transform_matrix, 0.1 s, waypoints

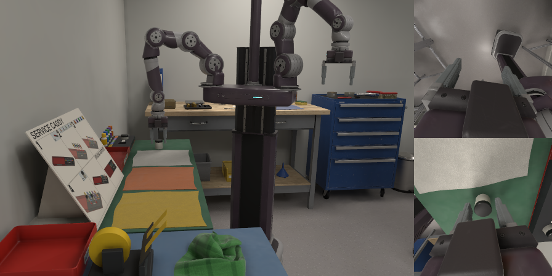R 227 -406 39, 0 0 -100, 46 -89 0, 54. L 202 403 355, 0 1 -100, -1 -100 -1, 94. Base. Camera 1664 392 431, -91 -34 -22, -35 94 1
right matrix: 0.887 0.462 0.000 0.227 0.462 -0.887 0.004 -0.406 0.002 -0.004 -1.000 0.039; gripper: 0.054
left matrix: 1.000 -0.009 -0.002 0.202 -0.009 -1.000 0.007 0.403 -0.002 -0.007 -1.000 0.355; gripper: 0.094
base: 0.000 0.000 0.000

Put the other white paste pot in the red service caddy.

right matrix: 0.886 0.464 -0.007 0.227 0.464 -0.886 0.010 -0.406 -0.002 -0.012 -1.000 0.040; gripper: 0.040
left matrix: 1.000 0.000 0.000 0.201 0.000 -1.000 0.001 0.403 0.000 -0.001 -1.000 0.355
base: 0.000 -0.001 0.001
